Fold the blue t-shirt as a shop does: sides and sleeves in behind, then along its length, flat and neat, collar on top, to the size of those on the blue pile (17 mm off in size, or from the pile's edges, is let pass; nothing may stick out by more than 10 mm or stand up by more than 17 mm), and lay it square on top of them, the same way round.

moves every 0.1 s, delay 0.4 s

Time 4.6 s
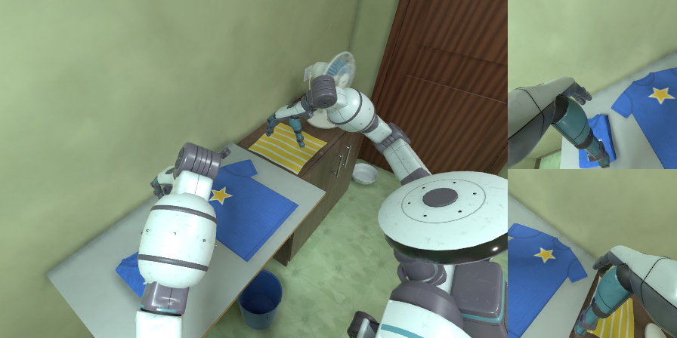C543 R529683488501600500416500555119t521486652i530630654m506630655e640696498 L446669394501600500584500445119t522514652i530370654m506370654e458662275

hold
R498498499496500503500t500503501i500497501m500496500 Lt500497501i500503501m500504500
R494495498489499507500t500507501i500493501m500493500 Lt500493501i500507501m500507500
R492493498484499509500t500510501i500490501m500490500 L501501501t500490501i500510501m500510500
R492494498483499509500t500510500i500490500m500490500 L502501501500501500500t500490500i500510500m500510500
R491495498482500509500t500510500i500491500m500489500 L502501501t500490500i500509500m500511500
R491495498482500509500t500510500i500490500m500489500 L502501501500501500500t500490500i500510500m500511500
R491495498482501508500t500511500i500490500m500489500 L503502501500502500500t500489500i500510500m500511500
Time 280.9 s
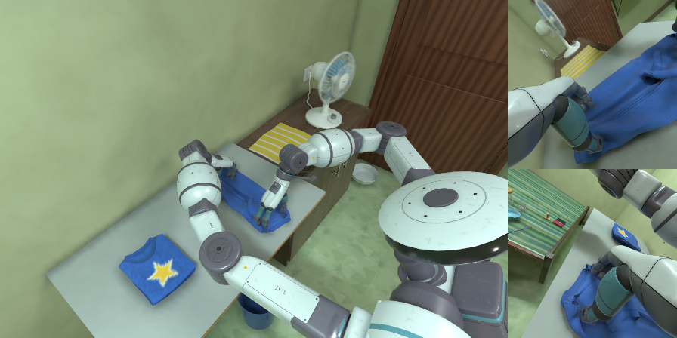C543 R517739434500600500427500431080t522508654i530609655m506608654e637693499 L464738483496600505428501430072t521488654i530396654m506396654e478688359

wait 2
R500503500 L500504501498500501500
R501503499501501499500
R502503499 L500504501498500501500
R502503498 L499503500498500501500m500499500
R502503498m500500501
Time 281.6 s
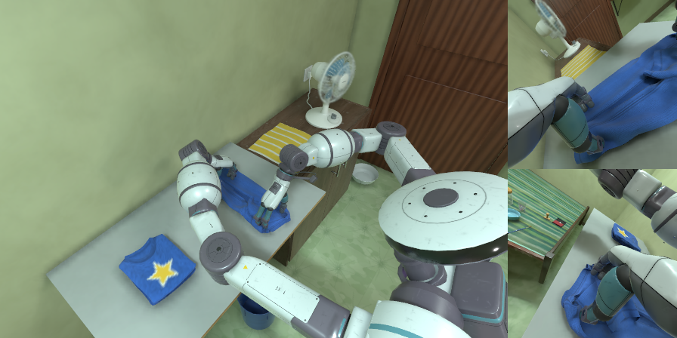C543 R517739434500600500427499431080t522508654i530609655m506608654e637693499 L464738483496600505428501430072t521488653i530396654m506396654e478688359

R502503498 L500504501m499500501
R502503498
R502504498
R502504498 Li501500501
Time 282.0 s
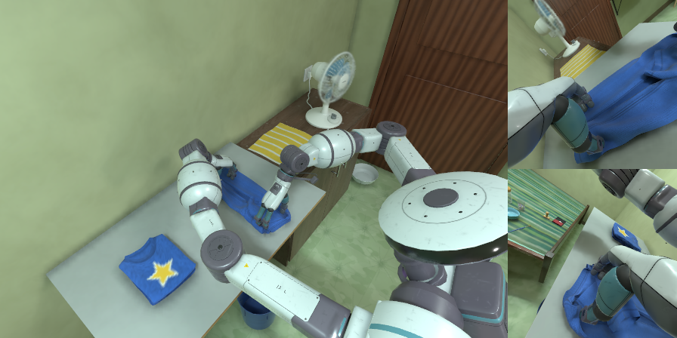C543 R518739433500600501427500432080t521508654i530609655m506608654e637693499 L464738483496600503428499430073t521488653i530395654m506395654e478688360

R503503498
R503503498
R502504498 L500504500
R502504498 Lm500500499
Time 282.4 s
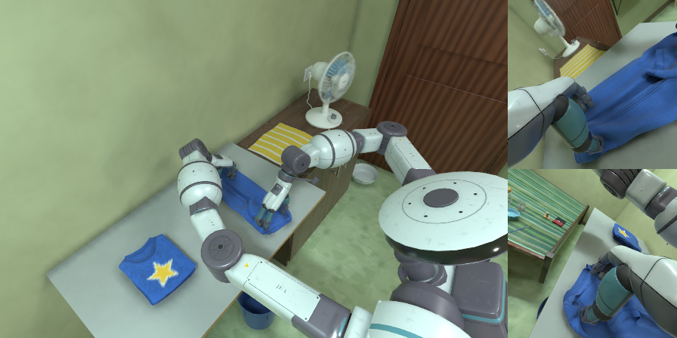C543 R519739432500600501427500432080t521508654i530609655m506608654e637693499 L464738483496600503428499430072t521488653i530396654m506396655e478687361

R503503498
R503503498 Li500501499
R502504499 L500503501
R501504499
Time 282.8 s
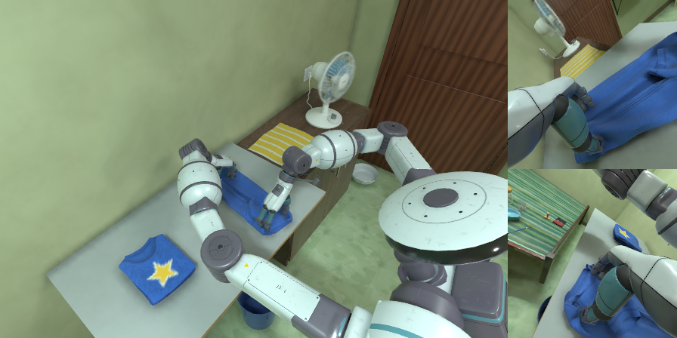C543 R520739431499600500427500432080t521508654i530609655m506608654e638693499 L464738483496600503428499430072t521488653i530396655m505396655e478687360

hold
L500503500m501500500
hold
hold
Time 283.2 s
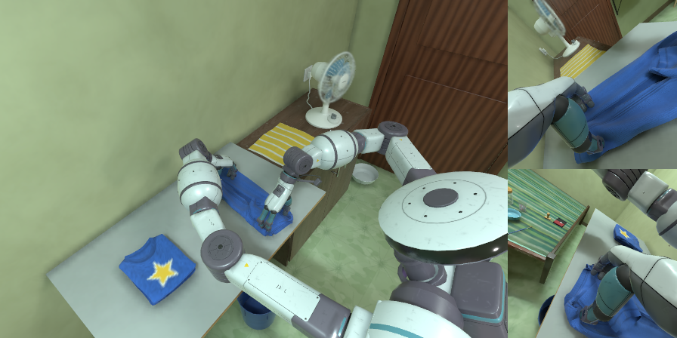C543 R520739430499600500427500432080t521508654i530609655m506608654e638693499 L464738483496600503428499430072t521488653i530396654m505396654e478687361

R501504500 Lm500499501
R502503499
R502503498499499498500 Li500501501
R502504498 L500504500
R502504498500500499500
R502503498
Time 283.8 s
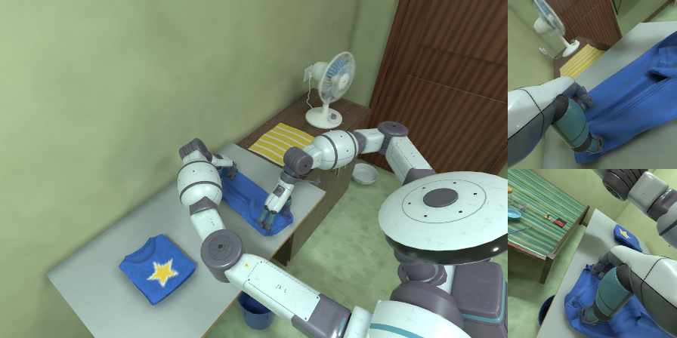C543 R521739430499600500427500432080t521508654i530608655m506608654e639693499 L464738483496600503428499430072t521488653i530396654m506395654e478687361

R502503498
R502503498 Lm499500500
R502503498 L500503501i500501500
R502503498
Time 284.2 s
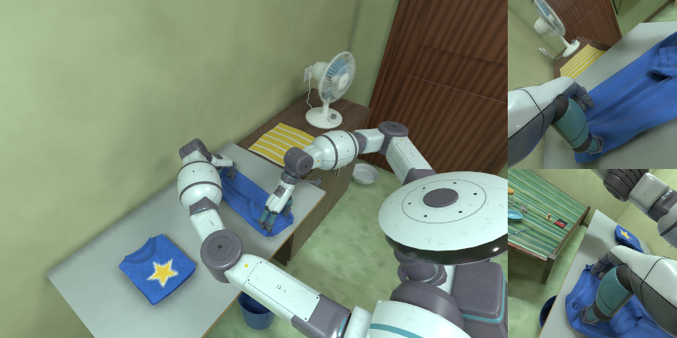C543 R521739429500600500427500432080t521508654i530608655m506608654e639693499 L464738483496600503428499430072t521488653i530396655m506395655e478687360

R502504499 L500504500
hold
Lm501500500
hold
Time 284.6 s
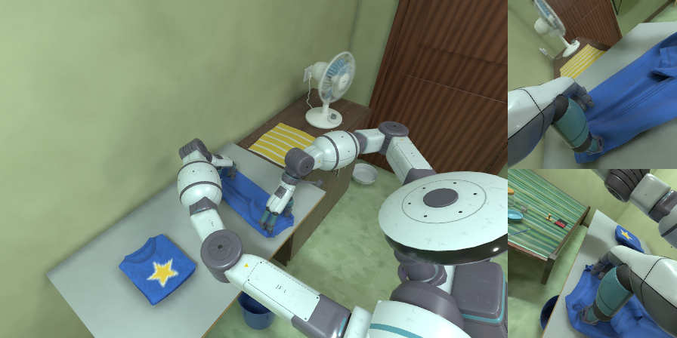C543 R522739429500600500427500432080t521508654i530608655m506608654e639693499 L464738483496600503428499430072t521488653i530396655m505395655e478687360

hold
Li500501500
Li500501499
hold
Lm500501500
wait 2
R500502500 L500501501
R500499499 L500499501500500501500i500501501
R500496499 L500496501500499501500
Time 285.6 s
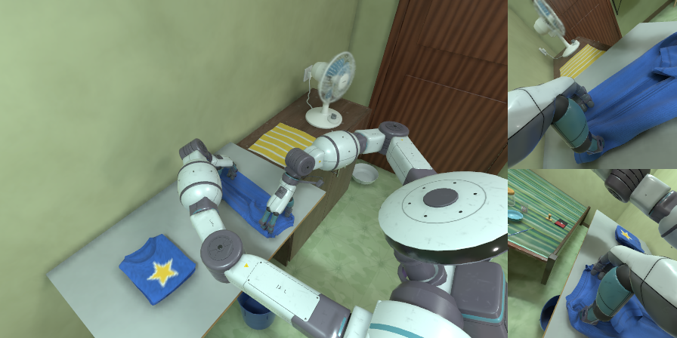C543 R522739428500600500427500432080t520508654i530608655m506608654e639693498 L465738483496600503428499430072t521488653i530396654m506396654e478688360

R500492498 L500493501500498501500
R500488499500500499500 L501489500500497500500m500499500
R500485500 L501487500500496500500i500499500
R500484501t500497500i500502500m500503500 L499486500500495500500
R500484502t500494500i500506500m500506500 L499486499500493500500
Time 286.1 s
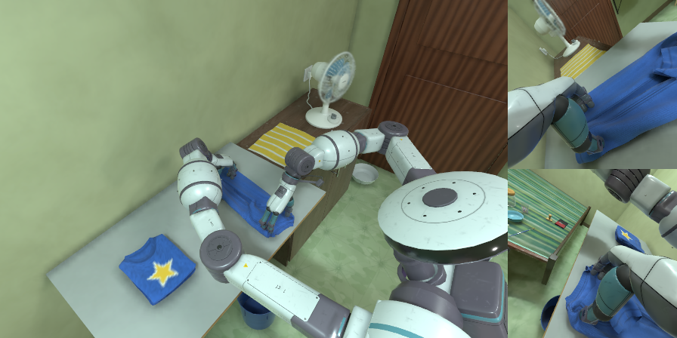C543 R522738428500600500427500432080t521508654i530608655m506608655e639693499 L464736483495600503429499430071t521488653i530397655m506396655e478687360

R500487503t500491500i500508500m500509500 L498489499500493499500
R500493502 L499495499
hold
hold
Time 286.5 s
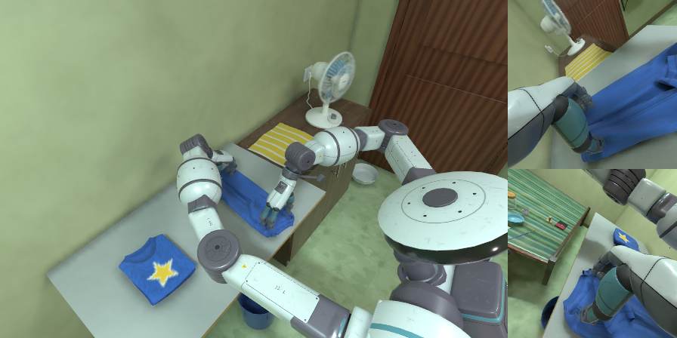C543 R522732428501600500427501432083t521506654i530610655m506610655e638691499 L464731483495600502434498425072t521488653i530396655m506396655e477685358

L500500500
hold
R500500501501499501500
R499500502501498501500
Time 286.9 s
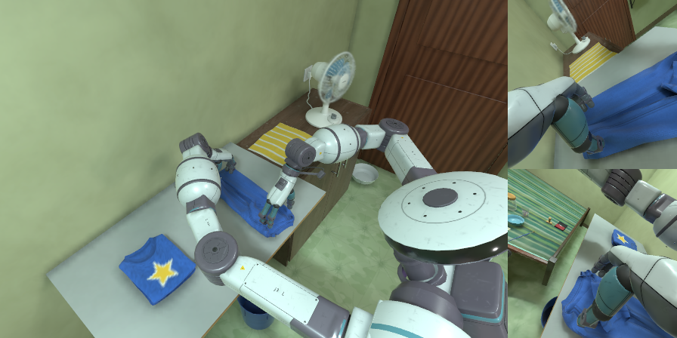C543 R522729429501600500427501432098t521498654i530617655m506617655e638690499 L464729483496600502437499422072t521488653i530396655m506396655e475683356

R498500503501498502500
R497500504502497502500
R497499505503496503500
R497499506504495503500
R496499508504494504500
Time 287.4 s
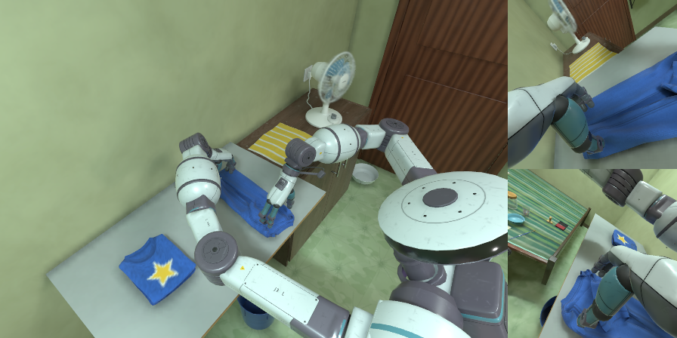C543 R522729429500600501428501431098t521498654i530617655m506617655e638690499 L464729483496600502437499422072t521488653i530396655m506396655e475683356

R495499509504493504500
R495499510505493505500
R494499510506492505500
R494498511507491506500
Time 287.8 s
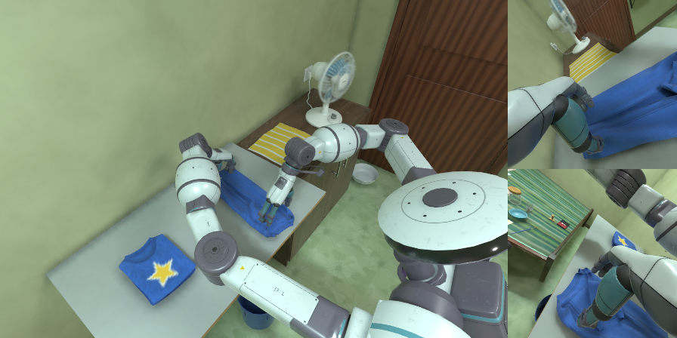C543 R521729432496600505432501427098t521498654i530617655m506617655e638690499 L464729483496600502437499422072t521488653i530396655m506396655e475683356

R493498512507490506500
R492498513507490507500e500497500
R491497514508489507500e501496501
R491496515509489508500
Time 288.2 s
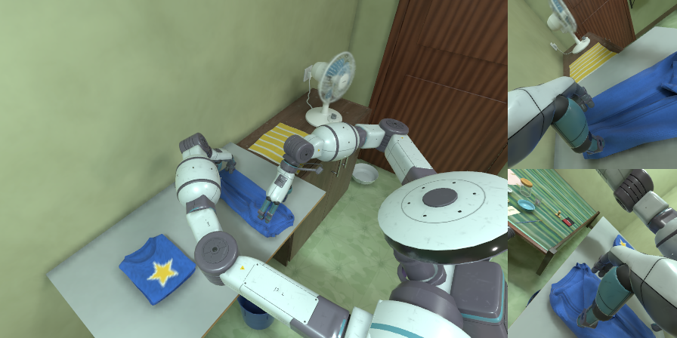C543 R518728436488599511440502420098t521498654i530617655m506617655e638690499 L464729483496600502437499422072t521488653i530396655m506396655e475683356

R491496515509488508500
R490496516510487508500
R489495517511487508500
R489495517511486508500
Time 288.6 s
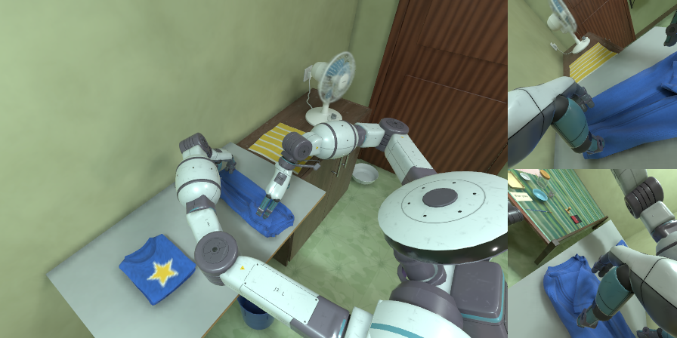C543 R514727442476595519453506412098t521498654i530617655m506617655e638690499 L464729483496600502437499422072t521488653i530396655m506396655e475683356

R489494517511485509500
R488493518512485509500e499496500
R488492519513485509500
R488491519514485509500
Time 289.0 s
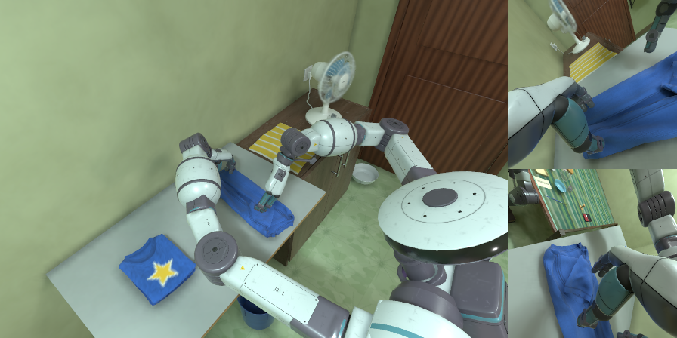C543 R509725449461588526469515406098t521498654i530617655m506617655e637690499 L464729483496600502437499422072t521488653i530396655m506396655e475683356

R488492519514484509500
R487491519514483509500
R487490518515483510500
R487489518515483510500
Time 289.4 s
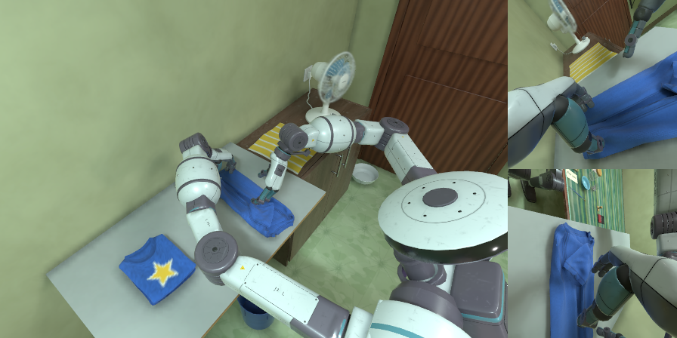C543 R504721457443577530489529405098t521498654i530617655m506617655e637689499 L464729483496600502437499422072t521488653i530396655m506396655e475683356

R488488518516483509500e499495500
R488487518517483509500e499496500
R488487518517482509500e499498500
R488488517517482509500e499499500
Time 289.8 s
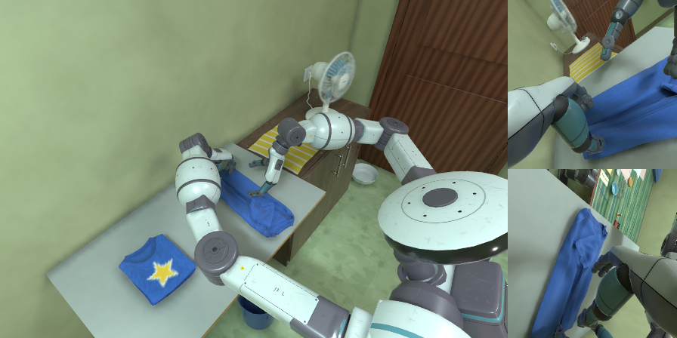C543 R497717465427562528507548412098t521498654i530617655m506617655e637689499 L464729483496600502437499422072t521488653i530396655m506396655e475683356

R488487517517482509500e502497501
R490486515517482509500
R491486515518482509500
R491486514519481509500
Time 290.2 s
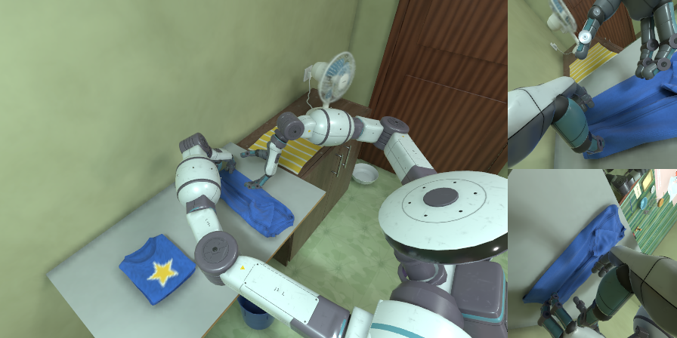C543 R492711473413545519520569430098t521498654i530617655m506617655e637688499 L464729482496600502437499422072t521488653i530396655m506396655e475683356

R492487514519481508500
R492487514518482508500
R493487513518482508500
R494488512519482507500
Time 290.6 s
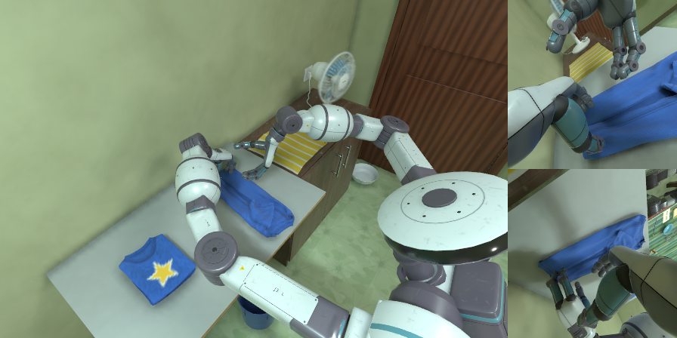C543 R487704479405530503526586457098t521498654i530617655m506617655e637687499 L464729483496600502437499422072t521488653i530396655m506396655e475684356

R495489511520482507500
R496490510520482507500e501496500
R496492508520482506500e500495500
R496494507521482505500e497497500
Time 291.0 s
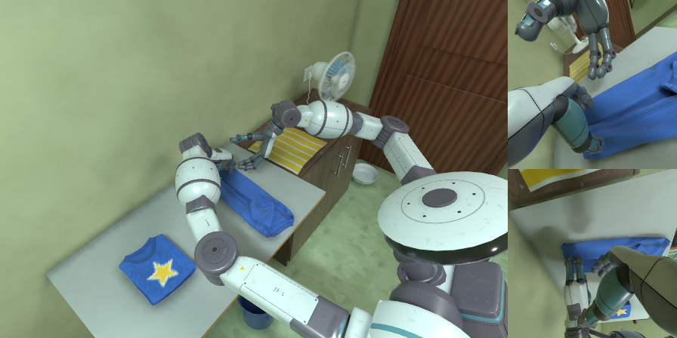C543 R483699484404521483523597489098t521498654i530617655m506617655e636687499 L464729483496600502437499422072t521488653i530396655m506396655e475684356

R495498504522482504500e495499500
R495500504522481504500e496499500
R496501503522481503500e494498500
R497502503522482502500e494498500
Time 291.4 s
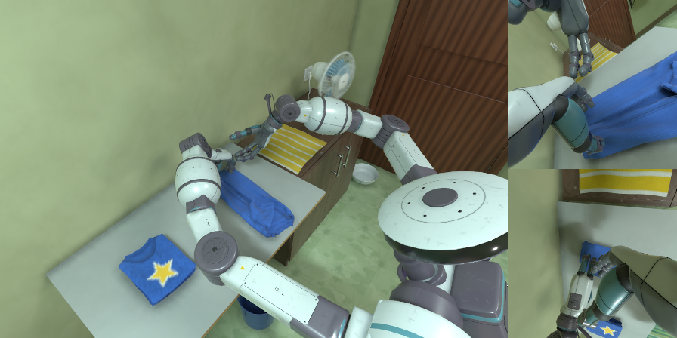C543 R482694487410521463513596524098t521498654i530617655m506617655e636686499 L464729483496600502437499422072t521488653i530396655m506396655e475683356

R497502503521482502500
R497503503521482501500
R498504503520483501500
R499504504520483501500
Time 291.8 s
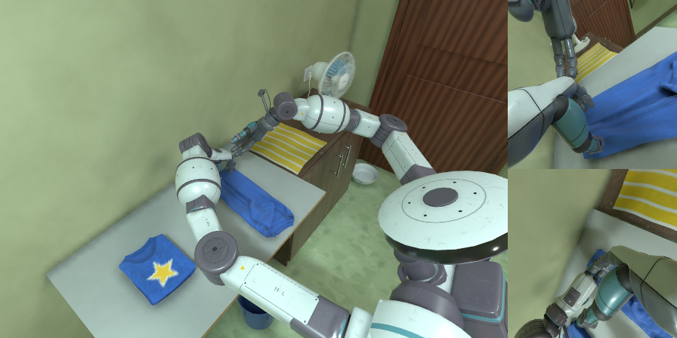C543 R480694488422532447497584555098t521498654i530617655m506617655e634685499 L464729483496600502437499422072t521488653i530396655m506396655e475683356

R499505505519483500500
R499504505519484499500e495495500
R500505505518485499500e496495500
R501504505517485499500e497497500
